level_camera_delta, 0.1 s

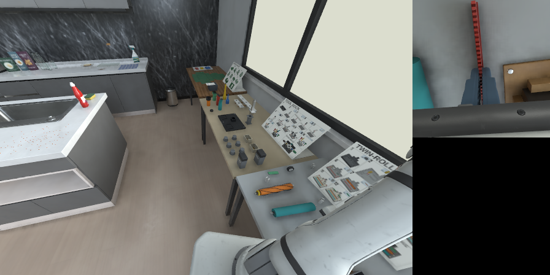R 523 710 188, 0 100 0, 19 0 -98, 3. Base. Camera 735, 0 66 75, 100 0 0

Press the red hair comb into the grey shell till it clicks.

R500473500500500500497 B500500500
